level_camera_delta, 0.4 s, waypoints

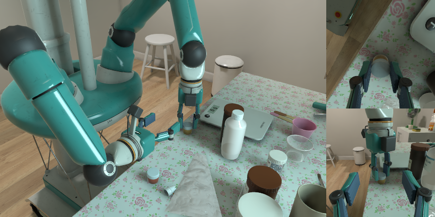R 10 428 609, 58 4 81, 81 -3 -58, 70. L 89 506 719, 0 100 -1, 100 0 -5, 31. Camera 543, 1 53 85, 100 -2 0

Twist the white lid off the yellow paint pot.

R494501481454495497490 L500509501500398500469
